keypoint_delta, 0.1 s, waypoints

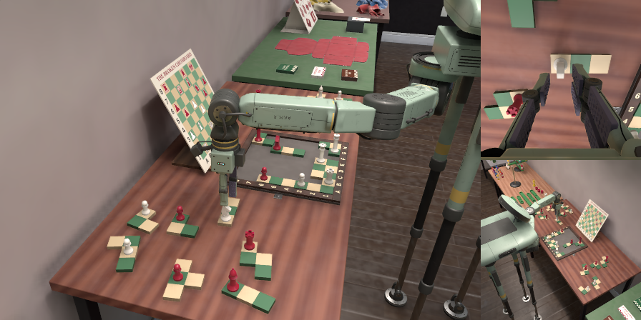R -32 641 864, 0 100 0, 20 0 98, 30. Base. Camera 731, 0 53 85, 100 -1 0

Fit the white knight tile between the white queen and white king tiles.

R500513501498500499499500498 B500500500
